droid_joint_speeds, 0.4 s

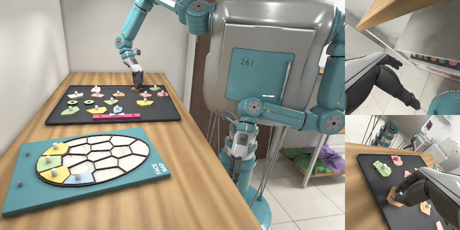R joints 62 130 -131 90 -9 61 22, -24 -547 827, 0 0 -100, 57 82 0, 4, tips 15 37 124, 24 55 126, 6 56 125. L joints 13 9 -72 109 -22 -92 70, 269 -21 681, -13 0 -99, -99 0 13, 96, tips 15 12 123, 21 -106 124, 4 -106 125. Torso joints 264. Base. Camera 975 -53 1181, -87 -26 -42, -31 95 6

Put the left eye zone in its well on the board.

[-0.35, 0.23, 0.41, 0.38, 0.13, -0.10, 0.30, 1.00, 0.000, -0.006, 0.003, 0.000, 0.000, 0.000, 0.000, 0.000, 0.000, 0.00, 0.00, 0.00, 0.00, 0.00, 0.00, 0.00, 0.00, 0.000, 0.000, 0.000, 0.000, 0.000, 0.000, 0.000, 0.000, 0.000, 0.000, 0.000, 0.000, 0.000]
